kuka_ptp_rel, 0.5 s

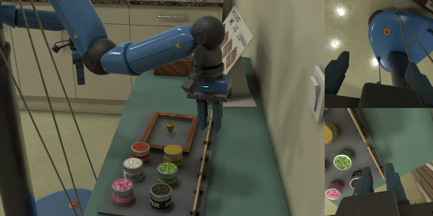R joints 43 26 91 0 -112 -97, 457 -564 1047, 7 -7 -100, 81 -58 9, 24. L joints 0 -44 125 0 -81 0, 166 216 869, 0 0 -100, 0 -100 0, 94. Torso joints 804. Base. Camera 159 -1388 1542, 19 87 -46, 98 -21 1

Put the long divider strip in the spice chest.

R: PTP_REL {A1 0.19, A2 0.32, A3 -0.88, A4 0.11, A5 0.42, A6 -0.14}
L: PTP_REL {A1 -1.77, A2 0.12, A3 0.05, A4 -0.16, A5 -0.22, A6 1.80}
SET_base({forward -14.8, left 103.1, turn_left 9.57})
